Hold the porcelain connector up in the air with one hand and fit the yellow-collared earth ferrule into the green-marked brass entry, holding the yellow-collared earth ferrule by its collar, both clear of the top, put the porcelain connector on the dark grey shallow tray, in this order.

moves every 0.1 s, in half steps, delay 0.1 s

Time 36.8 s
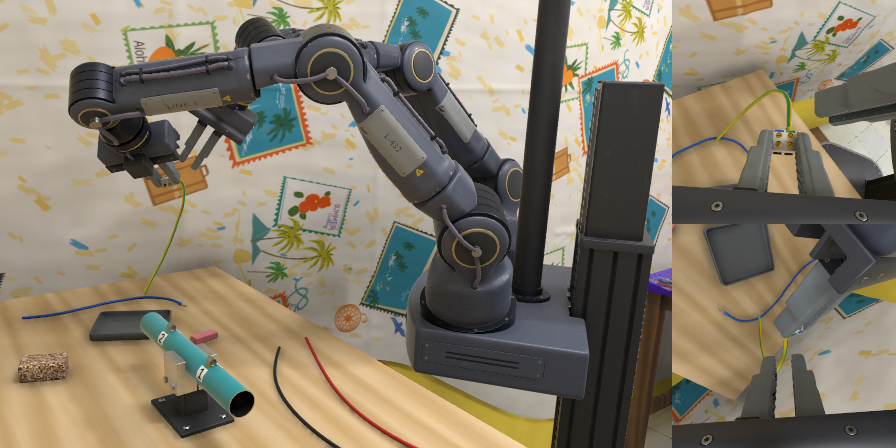C514 R440541521443581516418444490013e536497563 L429550515519561577597478493019e495502475

R526498533514480512500 L414498497500472503500
R522500528513482511500 L408508494500470503500
R519498521510488507500 L432542494500476503500
R514498517508492504500 L462574498500482503500
R510498510505494504500 L490590490498490504500
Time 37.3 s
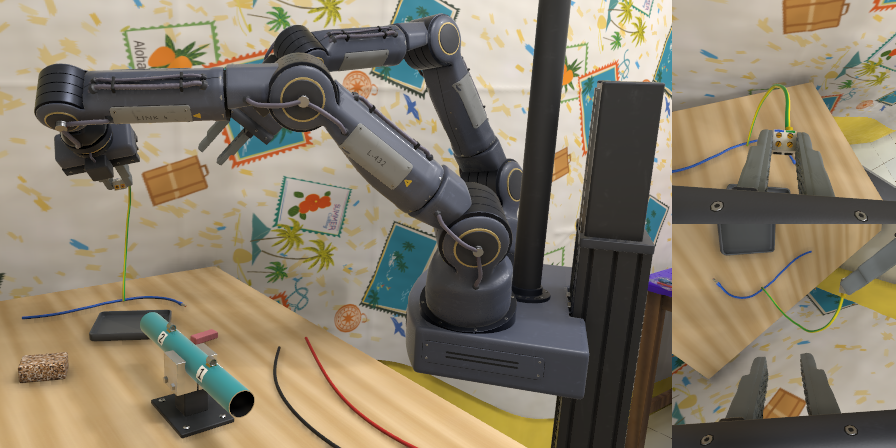C514 R445541528434573515426439472035e544489570 L409554514502562579597479514019e486511477

R506498505501498502500 L511596480496496508500
L525590473494498512500
L532588465492498513500
L531584461490500514500
L531584461490500514500
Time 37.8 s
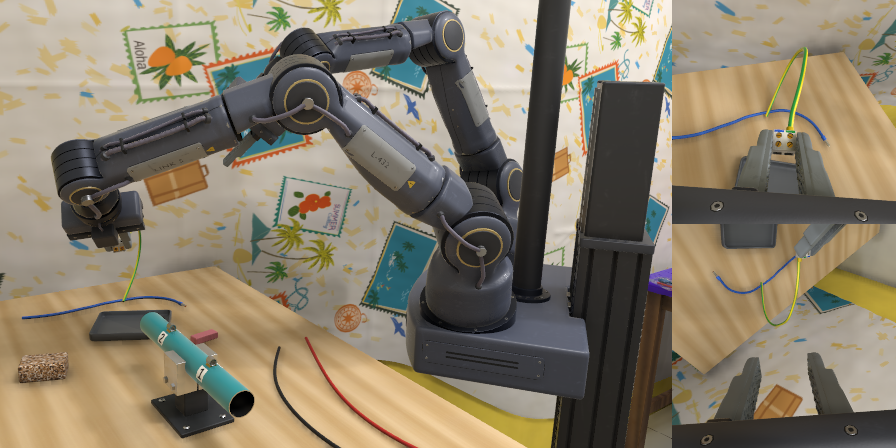C514 R446541529433572515427439469040e545488571 L411579508493564576597488520019e488511472

L527578469491500511500
L521570475493500510500
L516554484495500506500
L512540489498498504500
L507520495
